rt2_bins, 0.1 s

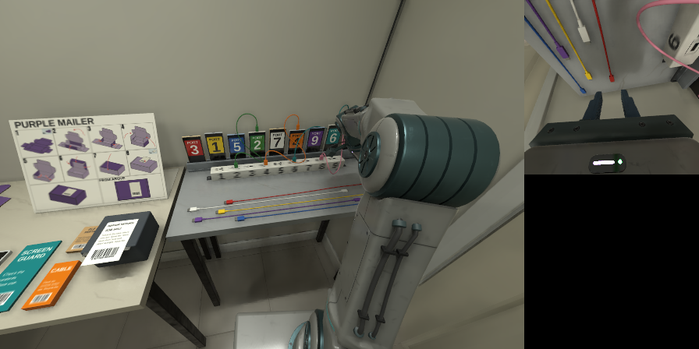R 522 -253 87, 8 -55 -83, 100 6 6, 34. Head -2 38. Camera 10 147 464, 79 -3 -61, -3 -100 0

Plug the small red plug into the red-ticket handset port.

0 128 124 119 124 131 132 176 128 128
